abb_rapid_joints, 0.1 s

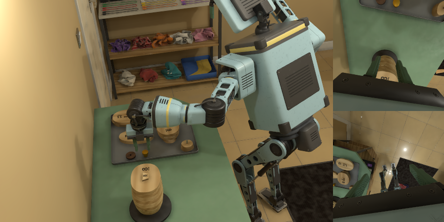R joints 140 19 -77 75 -73 115 -118, 513 -102 462, 0 0 -100, 0 -100 0, 110. L joints 106 128 -80 86 96 -92 -75, 94 759 245, -1 0 -100, -55 -83 0, 42. Torso joints 409. Base. Camera -1004 1352 1395, 66 -44 -61, -60 -79 -8
T_ROB_R: MoveAbsJ [139.6,18.9,-77.2,74.6,-72.6,114.5,-118.0], vmax, fine, tool0;
T_ROB_R: g_MoveTo 110.0;
T_ROB_L: MoveAbsJ [105.9,128.0,-80.1,85.9,96.0,-92.1,-75.1], vmax, fine, tool0;
T_ROB_L: g_MoveTo 42.3;
Set_torso [408.8];
Set_base [0.0,0.0,0.0];

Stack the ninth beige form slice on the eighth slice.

T_ROB_L: MoveAbsJ [105.4,126.8,-79.8,94.8,96.6,-90.4,-64.3], vmax, fine, tool0;
